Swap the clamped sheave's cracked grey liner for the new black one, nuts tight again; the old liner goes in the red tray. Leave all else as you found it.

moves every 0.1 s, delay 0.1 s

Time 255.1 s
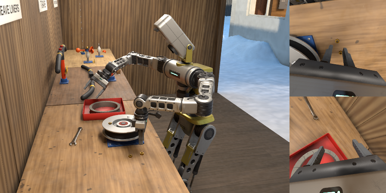C520 R413651678439571463420446528090e482609761 L498676555501600501489501401032e568618540

L500516501
L500507501
L500502500
hold
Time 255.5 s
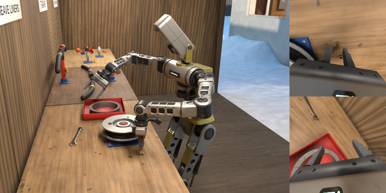C520 R413651678439571463420446528090e481609761 L498682556500600501489501401032e568621540

hold
L500508501499499500500
L501515502499498500500
L501517501500498500500
L500515500
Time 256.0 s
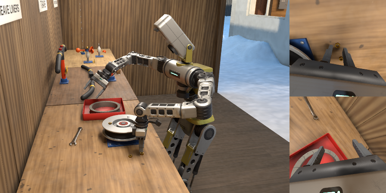C520 R413651678439571463420446528090e481609761 L498685556500600500490500400032e568622540

L500513500
L500509501
L500505501
hold
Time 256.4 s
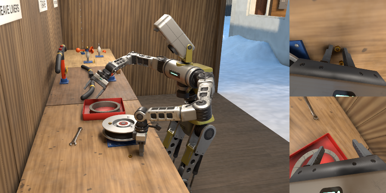C520 R413651678439571463420446528090e481609761 L498691556500600500491500400032e568624541

hold
L500500500500499500476
hold
hold
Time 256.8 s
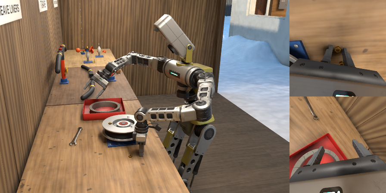C520 R413651678439571463420446528090e481609761 L498691556500600500492500400017e568625541

hold
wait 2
L500487500
L500473500
L500462500
